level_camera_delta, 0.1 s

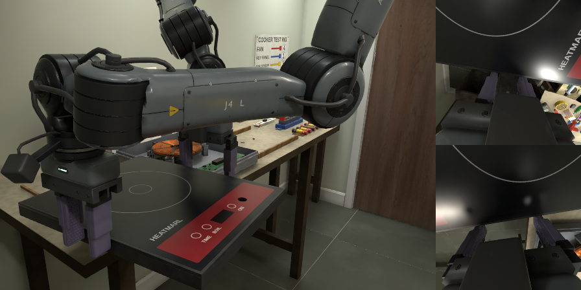R -17 278 691, 2 100 3, -87 0 49, 94. L -173 268 414, -1 100 -2, 87 0 -49, 40. Base. Camera 1195, 0 30 95, 100 -2 0

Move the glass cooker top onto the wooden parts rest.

R493495489497501502501 L503503512503501498499 B502505514
